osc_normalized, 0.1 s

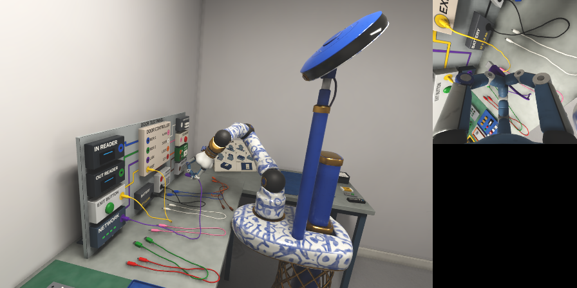R 443 72 242, 55 -6 -83, -83 3 -55, 0, tips 0 -7 129, 7 3 133, -9 2 133. Base. Camera 137 1055 663, 19 -95 -24, -97 -22 8

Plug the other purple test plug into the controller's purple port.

[0.158, -0.020, 0.051, -0.010, -0.005, 0.040, 0.88, 0.000, 0.000, 0.000, 0.000, 0.000, 0.000, 0.000, 0.000, 0.000, 0.000, 0.000, 0.000]
